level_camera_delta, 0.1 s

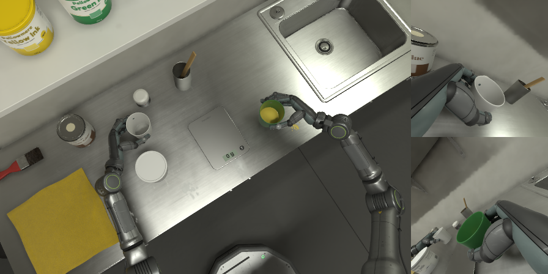R 237 1136 352, -93 30 -23, -25 -4 97, 78, tips 17 11 148, 24 112 152, 4 102 149, -15 106 145, -33 107 130. L -256 1188 316, 67 43 60, 67 0 -75, 76, tips 18 -10 148, 25 -103 149, 5 -103 149, -15 -98 145, -33 -100 130. Camera 1267, 0 97 23, 100 0 0

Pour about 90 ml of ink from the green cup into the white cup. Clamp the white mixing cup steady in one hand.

R429494507503508498485t501518499i500498500m500492499r500500500l500501500 L500500499500500500486t501481499i500512500m500507499r500501500l500500500
